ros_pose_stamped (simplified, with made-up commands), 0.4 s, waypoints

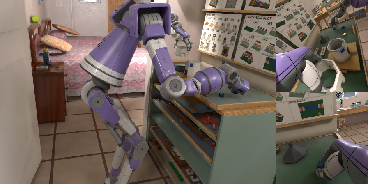R 563 -273 845, 27 61 -74, 92 -40 1, 6, tips 15 33 124, 15 63 125, 7 44 68, -10 42 60. L 479 229 995, 0 0 -100, -57 82 0, 93, tips 15 7 124, 24 -102 126, 6 -100 126, -10 -43 55. Base. Camera -307 -1200 1235, 30 89 -35, 95 -30 5
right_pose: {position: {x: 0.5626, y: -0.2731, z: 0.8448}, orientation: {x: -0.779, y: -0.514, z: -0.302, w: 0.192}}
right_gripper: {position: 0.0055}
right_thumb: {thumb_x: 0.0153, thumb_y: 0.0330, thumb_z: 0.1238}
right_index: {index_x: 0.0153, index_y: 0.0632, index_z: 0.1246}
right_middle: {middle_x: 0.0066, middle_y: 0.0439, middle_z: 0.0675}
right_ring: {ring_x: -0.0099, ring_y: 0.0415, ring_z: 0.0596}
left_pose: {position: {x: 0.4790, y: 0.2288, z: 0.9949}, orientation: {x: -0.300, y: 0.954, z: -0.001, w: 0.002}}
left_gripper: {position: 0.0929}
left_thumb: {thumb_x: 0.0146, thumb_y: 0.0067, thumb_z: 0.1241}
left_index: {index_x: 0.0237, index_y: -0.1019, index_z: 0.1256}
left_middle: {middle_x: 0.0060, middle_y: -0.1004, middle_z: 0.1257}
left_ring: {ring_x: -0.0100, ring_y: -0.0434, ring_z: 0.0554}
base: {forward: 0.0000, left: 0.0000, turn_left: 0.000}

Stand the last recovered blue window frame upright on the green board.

right_pose: {position: {x: 0.5622, y: -0.2733, z: 0.8338}, orientation: {x: -0.773, y: -0.489, z: -0.338, w: 0.222}}
right_gripper: {position: 0.0023}
right_thumb: {thumb_x: 0.0155, thumb_y: 0.0344, thumb_z: 0.1230}
right_index: {index_x: 0.0155, index_y: 0.0609, index_z: 0.1240}
right_middle: {middle_x: 0.0065, middle_y: 0.0440, middle_z: 0.0679}
right_ring: {ring_x: -0.0098, ring_y: 0.0416, ring_z: 0.0591}
left_pose: {position: {x: 0.4790, y: 0.2288, z: 0.9952}, orientation: {x: -0.300, y: 0.954, z: 0.000, w: 0.002}}
left_gripper: {position: 0.0781}
left_thumb: {thumb_x: 0.0157, thumb_y: -0.0101, thumb_z: 0.1272}
left_index: {index_x: 0.0229, index_y: -0.0913, index_z: 0.1280}
left_middle: {middle_x: 0.0057, middle_y: -0.0931, middle_z: 0.1256}
left_ring: {ring_x: -0.0099, ring_y: -0.0434, ring_z: 0.0554}
base: {forward: -0.0001, left: 0.0000, turn_left: 0.000}
